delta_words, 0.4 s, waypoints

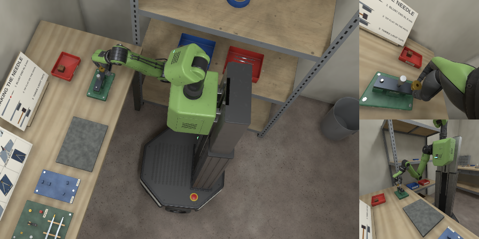R -251 1672 889, 0 100 1, -85 0 52, 14, tips 15 24 124, 15 62 126, 6 44 63, -10 43 55. Base. Camera 1774, 6 93 36, 100 -7 0

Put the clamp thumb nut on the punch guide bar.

R down 2 away 1 tipaway 0 close 14t502514497i502486496m500500500r500500500 B500500500
